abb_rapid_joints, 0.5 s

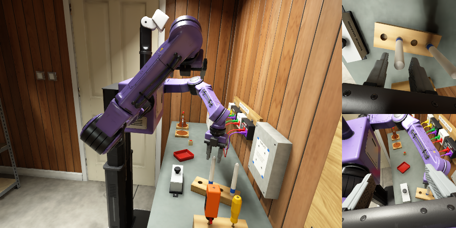R joints 137 98 94 108 116 127 -84, 276 -323 579, 2 87 -49, 100 -2 0, 94. L joints 102 -22 71 59 -41 -91 -8, 424 -203 192, 0 0 -100, 93 -37 0, 40. Torso joints 832. Base. Camera 295 -997 642, -10 95 -30, 99 11 5
T_ROB_R: MoveAbsJ [136.8,97.7,94.4,108.5,116.1,127.0,-84.0], vmax, fine, tool0;
T_ROB_R: g_MoveTo 94.0;
T_ROB_L: MoveAbsJ [101.9,-22.5,70.7,59.1,-41.0,-90.5,-8.2], vmax, fine, tool0;
T_ROB_L: g_MoveTo 40.0;
Set_torso [832.4];
Set_base [0.0,0.0,0.0];

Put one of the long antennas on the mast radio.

T_ROB_L: MoveAbsJ [100.0,-22.4,71.5,58.8,-43.0,-91.0,-7.8], vmax, fine, tool0;
T_ROB_L: g_MoveTo 0.0;
